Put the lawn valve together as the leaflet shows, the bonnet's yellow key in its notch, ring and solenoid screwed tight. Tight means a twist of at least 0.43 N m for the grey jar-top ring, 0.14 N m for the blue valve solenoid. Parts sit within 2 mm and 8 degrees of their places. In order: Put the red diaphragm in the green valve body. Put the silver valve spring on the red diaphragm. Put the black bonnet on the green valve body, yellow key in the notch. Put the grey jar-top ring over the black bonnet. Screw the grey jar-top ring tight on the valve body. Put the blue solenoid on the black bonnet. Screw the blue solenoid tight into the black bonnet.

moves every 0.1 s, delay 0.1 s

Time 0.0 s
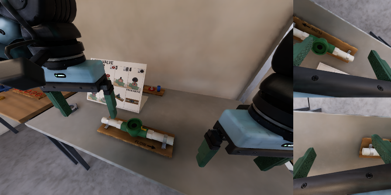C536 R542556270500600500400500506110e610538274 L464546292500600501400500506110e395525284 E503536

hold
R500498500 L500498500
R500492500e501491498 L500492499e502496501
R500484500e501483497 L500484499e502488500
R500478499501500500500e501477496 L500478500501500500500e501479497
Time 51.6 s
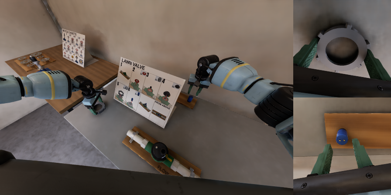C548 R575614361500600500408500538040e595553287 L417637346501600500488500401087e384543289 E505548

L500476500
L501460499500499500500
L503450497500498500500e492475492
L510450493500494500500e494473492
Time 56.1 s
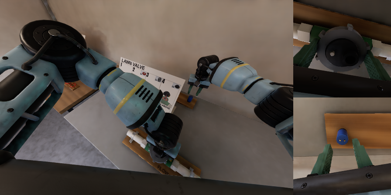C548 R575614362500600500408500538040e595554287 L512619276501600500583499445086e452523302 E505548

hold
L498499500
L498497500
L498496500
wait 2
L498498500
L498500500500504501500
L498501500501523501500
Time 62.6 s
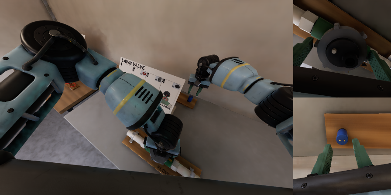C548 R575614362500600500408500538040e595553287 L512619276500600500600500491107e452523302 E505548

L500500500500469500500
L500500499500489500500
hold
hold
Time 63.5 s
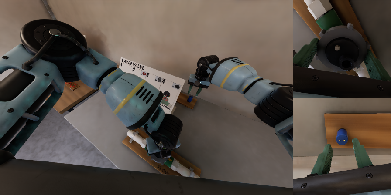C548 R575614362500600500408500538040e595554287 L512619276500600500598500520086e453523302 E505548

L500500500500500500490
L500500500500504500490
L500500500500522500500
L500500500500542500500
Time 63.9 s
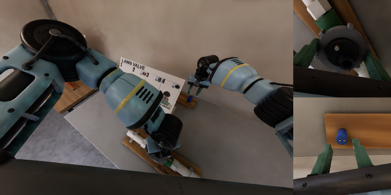C548 R575614362500600500408500538040e595554287 L512619276500600500599500513086e453523302 E505548

L500500500500552500500
L500500500501553500500e500499500
L499501500501553500500
L499501500500554500500
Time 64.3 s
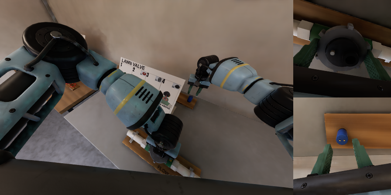C548 R575614362500600500408500538040e595554287 L512619276501600500581499441086e452524303 E505548

L499501500500553501500
L499501501501553501500e501499500
L498501501501554500500
L498501501501554500500
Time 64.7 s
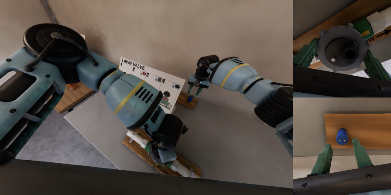C548 R575614361500600500408500538040e595553287 L512619275501600499503499400086e452524303 E505548

L498501501501553501500e500498500
L498501502501553501500
L498501502501553500500
L498501502502553500500e502499499
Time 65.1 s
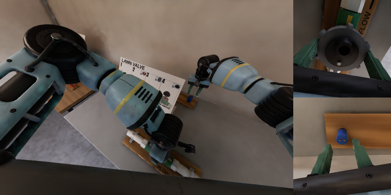C548 R575614362500600500408500538040e595553287 L512619275501600499431499428086e451525303 E505548

L499501502502553500500
L499501503502554500500
L499501503501554500500
L499501503501553499500e499500500
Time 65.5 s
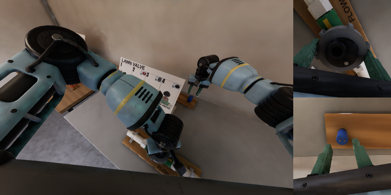C548 R575614362500600500408500538040e595553287 L512619275500600499400500500086e451526303 E505548

L500501503501553499500
L500501503501553499500
L500501503501554499500e499498500
L500501503501554499500
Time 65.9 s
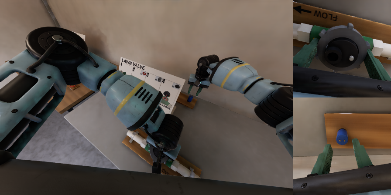C548 R575614361500600500408500538040e595553287 L512619275499600499424500565086e452526303 E505548

L500501502500553499500
L501501502500553499500e499500500
L501501502500553499500
L501501502500549499500
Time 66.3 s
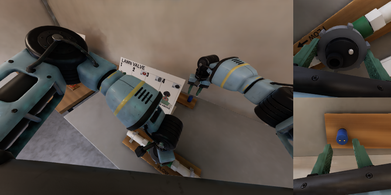C548 R575614362500600500408500538040e595554287 L512620276500600500494500600086e452526303 E505548

L501501502500531500500
L501501501500512500500
hold
hold
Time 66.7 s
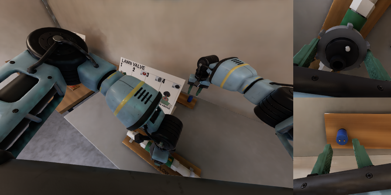C548 R575614362500600500408500538040e595554287 L512620276500600500532500595086e451526303 E505548

L501501501500499500521
hold
hold
L500500500
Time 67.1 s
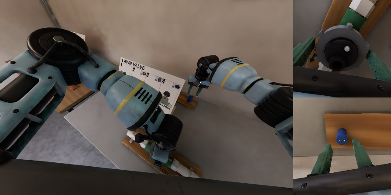C548 R575614362500600500408500538040e595554287 L512620276500600500531500595107e451526303 E505548

L500500500500496500500
L500500500500478499500
L500500500500458499500e499498500
L500499500500448500500
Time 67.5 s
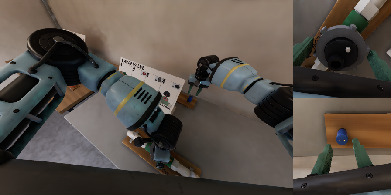C548 R575614362500600500408500538040e595553287 L512620276501600500509500600107e451526303 E505548

L500500500500446500500
L500500500499447500500e502499499
L500500500499447500500
L500500500500446500500
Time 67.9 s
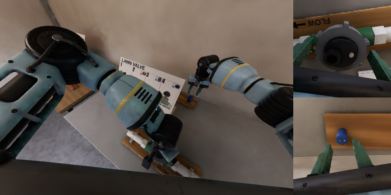C548 R575614361500600500408500538040e595553287 L512620276500600500434500575107e452525303 E505548

L500500500500446500500
L500500500500447500500e500499500
L500500500500447499500
L500500500500447499500
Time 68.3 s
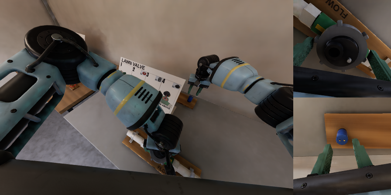C548 R575613361500600500408500538040e595553287 L512619276500600500400500505107e452525303 E505548

L500500500500447500500e502498499
L500500500500446500500
L500500500500446500500
L500500500499447500500
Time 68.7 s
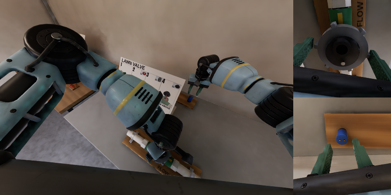C548 R575614361500600500408500538040e595553287 L512620276500600500428500431107e452525303 E505548

L500500500500447500500e502497499
L500500500500446500500
L500500500500447500500
L500500500500447500500
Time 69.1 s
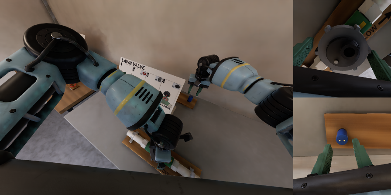C548 R575614361500600500408500538040e595553287 L512619276500600500499500400107e452524303 E505548

L500500500500447500500e502498499
L500500500500446499500
L500500500500446500500
L500500500500447500500
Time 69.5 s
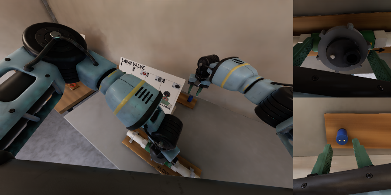C548 R575613361500600500408500538040e595553287 L512619276500600500578500438107e452524303 E505548

L500500500500447500500e502497499
L500500500500447500500
L500500500500450500500
L500500500500469500500
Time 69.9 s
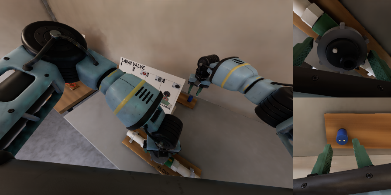C548 R575613361500600500408500538040e595553287 L512619276500600500600500502107e452523302 E505548

L500500500500489500500
hold
hold
L500500500500500500460
L500500500500500500460
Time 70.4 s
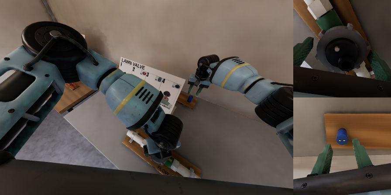C548 R575613361500600500408500538040e595553287 L512619276500600500598500521107e452524302 E505548

L500500500500500500460
L500500500500500500460
L500500500500504500490
L500500500500523500490
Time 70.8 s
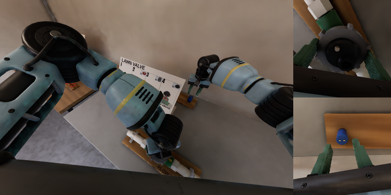C548 R575613361500600500408500538040e595553287 L512619276500600500598500521087e452524302 E505548

L500500500500542500490e499498500
L500500500500551500500
L500500500500554500500
L499500500500554500500
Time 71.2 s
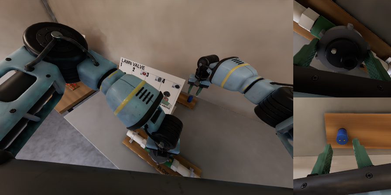C548 R575614362500600500408500538040e595553287 L512620276500600500595500469087e452524303 E505548

L499500500500554500500e499498500
L499500500500553500500
L498500500500553500500
L498500501501553500500
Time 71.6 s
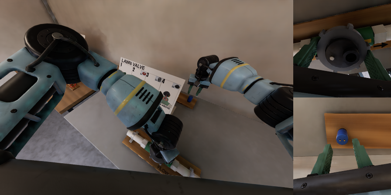C548 R575614362500600500408500538040e595554287 L512620276500600500534499406087e452525303 E505548

L498500501501553500500e499498500
L498500501501554500500
L498500502501553501500
L498500502501553500500
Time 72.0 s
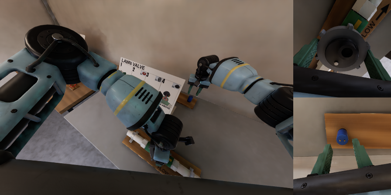C548 R575614361500600500408500538040e595553287 L512620275501600499465500406087e452525303 E505548

L498500502501554500500e499498500
L498500503501554500500
L499500503502553500500
L499500503502553500500e500499500
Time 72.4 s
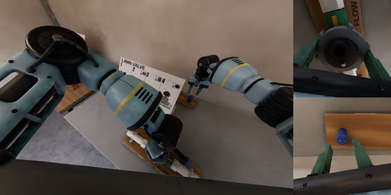C548 R575614361500600500408500538040e595553287 L512620275500600499408500460087e452526303 E505548

L499500503501553499500
L500500503501554499500e500496499
L500500503501554499500
L500500503501553499500
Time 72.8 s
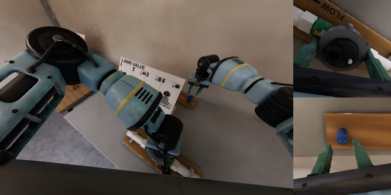C548 R575613361500600500408500538040e595553287 L512620275500600499408500538087e452525303 E505548

L500500503501553499500
L501500503500553499500e499500500
L501500503500554499500
L501500502500554499500
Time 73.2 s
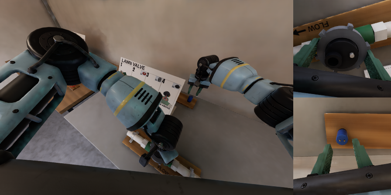C548 R575614362500600500408500538040e595553287 L512620275500600500473500596087e452526303 E505548

L501500502500549500500e500500500
L501500502500531500500
hold
L501500501
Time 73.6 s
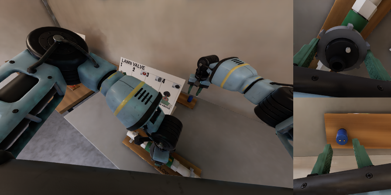C548 R575614362500600500408500538040e595553287 L512620276500600500529500596087e452526303 E505548

hold
L501500501500500500520
hold
hold
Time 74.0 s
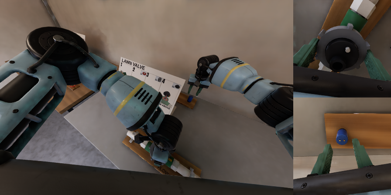C548 R575614362500600500408500538040e595553287 L512620276500600500530500595103e452526303 E505548

hold
L500500500500496500500
L500500500500479500500
L500500500500460500500
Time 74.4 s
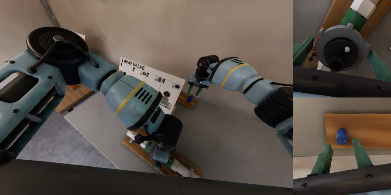C548 R575614362500600500408500538040e595553287 L512620276500600500524500597107e452526303 E505548

L500500500500451499500e499498500
L500500500500449499500
L500500500500449500500
L500500500499450500500e502499499
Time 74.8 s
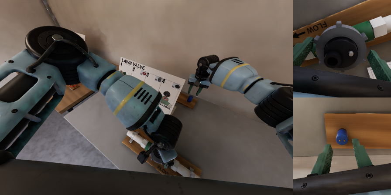C548 R575614361500600500408500538040e595553287 L512620276500600500445500584107e451526303 E505548

L500500500499450500500
L500500500500449500500
L500500500500449500500
L500500500500450500500
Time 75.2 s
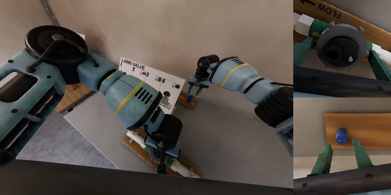C548 R575614361500600500408500538040e595553287 L512620276500600500405500532107e452525303 E505548

L500500500500450500500e502498499
L500500500500450500500
L500500500500450500500
L500500500500449499500
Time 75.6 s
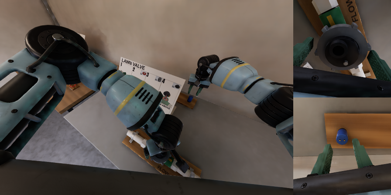C548 R575614361500600500408500538040e595553287 L512620276500600500409500458107e452525303 E505548

L500500500500449499500e499498500
L500500500500450500500
L500500500500450500500
L500500500500450500500
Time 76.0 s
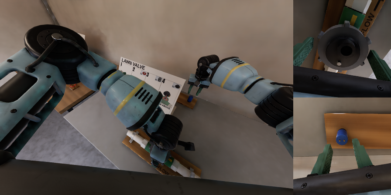C548 R575613361500600500408500538040e595553287 L512620276500600500463500407107e452525303 E505548

L500500500500450500500e502498499
L500500500500449500500
L500500500500449500500
L500500500500453500500
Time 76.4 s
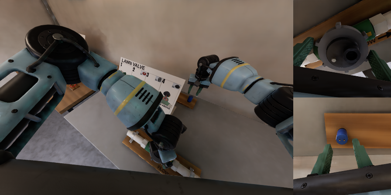C548 R575614362500600500408500538040e595554287 L512620276500600500546500411107e452525303 E505548

L500499500500471499500e501498499
L500500500500490499500
hold
hold
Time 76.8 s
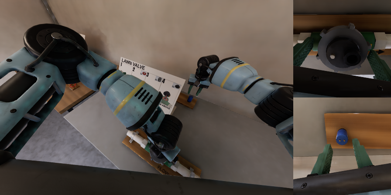C548 R575614361500600500408500538040e595553287 L512620276501600500568500426107e452525303 E505548

L500500500500500500460
L500500500500500500460
L500500500500500500460
L499500501500500501460
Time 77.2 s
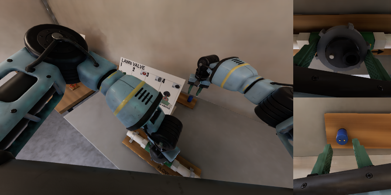C548 R575614361500600500408500538040e595553287 L512620276501600500568499426086e452525303 E505548

L499500501500503501490
L499500501500521501490
L499500501501540500490
L499500501501549500500e499498500
